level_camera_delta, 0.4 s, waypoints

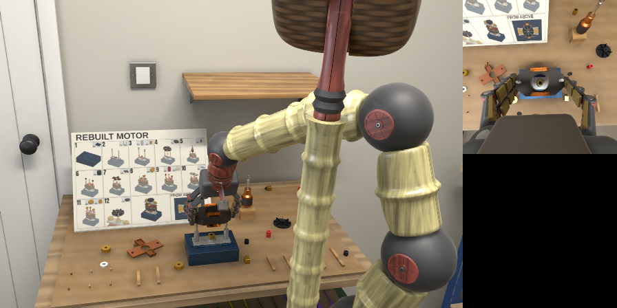R -23 628 1048, -10 89 45, 98 0 22, 101. Base. Camera 766, 2 39 92, 100 -5 0

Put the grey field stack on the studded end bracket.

R501533499500500500491 B500500500
